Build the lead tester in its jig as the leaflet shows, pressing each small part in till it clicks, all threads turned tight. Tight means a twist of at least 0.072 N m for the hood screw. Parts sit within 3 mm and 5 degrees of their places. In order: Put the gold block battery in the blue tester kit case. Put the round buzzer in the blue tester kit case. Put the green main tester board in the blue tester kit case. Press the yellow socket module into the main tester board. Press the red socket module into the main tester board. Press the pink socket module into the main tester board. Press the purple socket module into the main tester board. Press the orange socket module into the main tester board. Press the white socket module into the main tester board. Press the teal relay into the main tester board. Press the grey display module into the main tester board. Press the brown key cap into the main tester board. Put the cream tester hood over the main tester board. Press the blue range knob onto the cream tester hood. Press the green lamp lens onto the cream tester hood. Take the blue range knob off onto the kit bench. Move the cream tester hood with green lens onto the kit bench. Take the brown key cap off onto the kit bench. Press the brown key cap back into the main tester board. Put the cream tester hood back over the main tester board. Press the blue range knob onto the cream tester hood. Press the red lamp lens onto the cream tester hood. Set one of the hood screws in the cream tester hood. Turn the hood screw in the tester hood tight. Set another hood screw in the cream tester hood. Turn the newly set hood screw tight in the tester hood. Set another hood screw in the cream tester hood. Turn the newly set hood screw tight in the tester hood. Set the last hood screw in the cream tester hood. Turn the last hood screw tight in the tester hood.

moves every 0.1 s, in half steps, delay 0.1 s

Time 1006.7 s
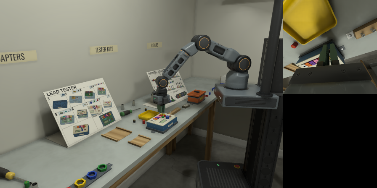C516 R533623571499600497593502536007e592514584

R514500503498610498500
R514500501498616496500
R514500497498616494500
R512500495498614494510
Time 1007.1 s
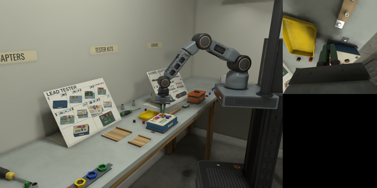C516 R536623570499600497589500454007e593512584

R511500491498614496505
R509500491498608496500
R505500492500568496500
R502500498500518498500
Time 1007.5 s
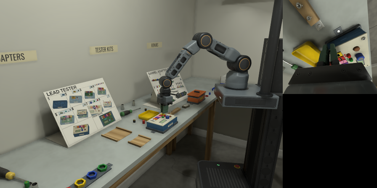C516 R537623569499600497546498411012e594511583

R498500504500458500500
R493500510500410502500
R489500509500388504500
R487500507500384504500
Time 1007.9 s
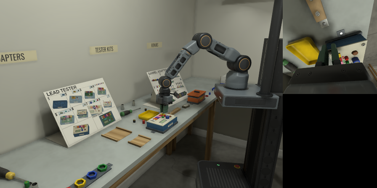C516 R536623570499600497585499447012e593512584

R486500505502384504500
R486500501502384504488
R486500499502386504500
R488500497502394504500
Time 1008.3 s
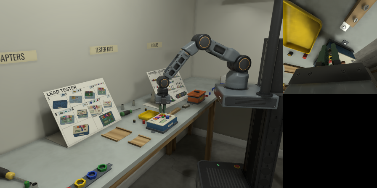C516 R533623571499600497596502529009e592514584

R492498497500432502500
R498500500500482500500
R504500502500542500500
R510500505500590498500
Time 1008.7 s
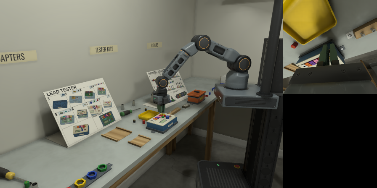C516 R533623570499600497589502545007e592514584

R514500503498612496500
R514500501498614496500
R514500497498614496500
R512500495498616496510
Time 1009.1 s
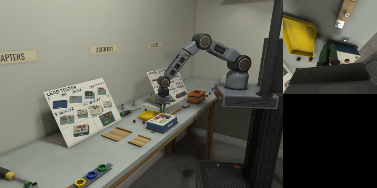C516 R536623570498600497589500454007e593512584

R511500491498616494505
R509498491498608494500
R507498492498568496500
R502500498498518498500
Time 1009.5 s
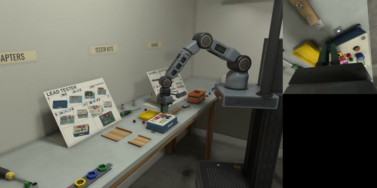C516 R537623569499600497546498411012e594511583

R498502506500456500500
R491502509500410502500
R489500509500388504500
R487498507502384504500
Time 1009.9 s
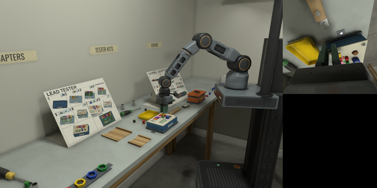C516 R536623571499600497590499457012e593512584

R488500503502384504500
R486500501500386504488
R486500499500386504500
R488500497502392504500
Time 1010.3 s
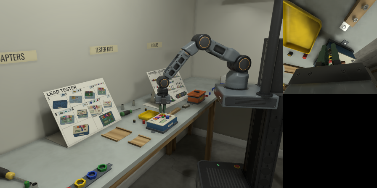C516 R533623571499600497592502538009e592514584

R492500497502432504500
R496500498500474502500
R500500500
R500500500
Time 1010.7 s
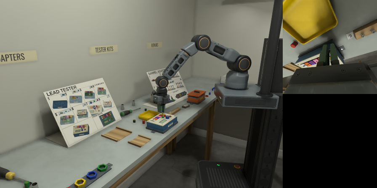C516 R532623570499600497582503557007e592515584

hold
hold
R506500502500548498500
R512500505498596496500
R514500503498614496500
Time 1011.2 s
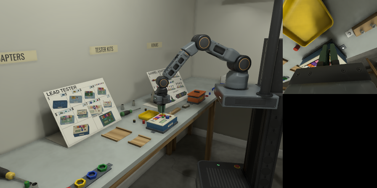C516 R534623571499600496599502515007e592514584

R514500501498614496500
R514500497498614494500
R512500495498616494510
R511500491498616494505
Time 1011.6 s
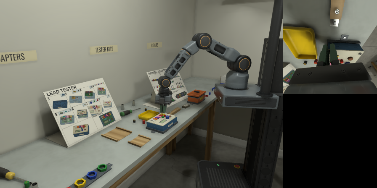C516 R536623570498600497583500445007e593512584

R509500491498608494500
R505500492498568496500
R502500498500518498500
R498500504500458500500
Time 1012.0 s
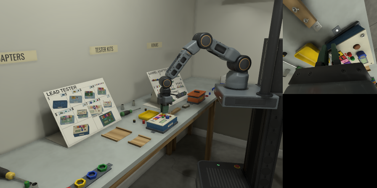C516 R537623569499600497547498412012e594511583

R493500510500410502500
R489500509500388504500
R487500507500384504500
R486500505502384504500
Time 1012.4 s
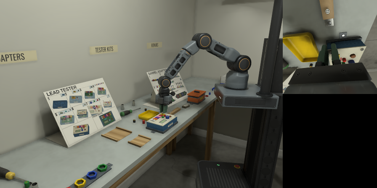C516 R535623571499600496594499466012e593512584

R486500503502386504488
R488500499502384504500
R488500495500392504500
R492498495500432502500
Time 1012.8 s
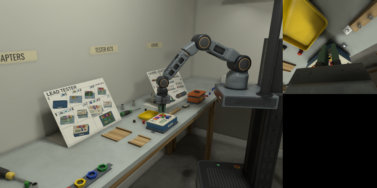C516 R532623570499600497585502552008e592514584

R498500500500482502500
R504500502500542500500
R510500505500590498500
R514500503498612496500
